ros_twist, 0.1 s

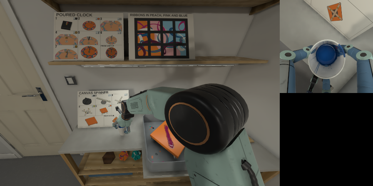R 548 150 101, 37 18 -91, -3 -98 -20, 60, tips 0 -37 146, 33 19 146, -34 20 146. Base. Camera 68 181 613, 84 -28 -47, -32 -95 0

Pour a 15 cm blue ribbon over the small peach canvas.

twist: {linear: {x: -0.075, y: -0.099, z: 0.167}, angular: {x: -0.20, y: 0.31, z: 0.25}}
gripper: {position: 0.045}
thumb: {thumb_x: 0.000, thumb_y: 0.000, thumb_z: 0.000}
index: {index_x: 0.000, index_y: 0.000, index_z: 0.000}
middle: {middle_x: 0.000, middle_y: 0.000, middle_z: 0.000}
cmd_vel: {linear: {x: 0.000, y: 0.000}, angular: {z: 0.00}}
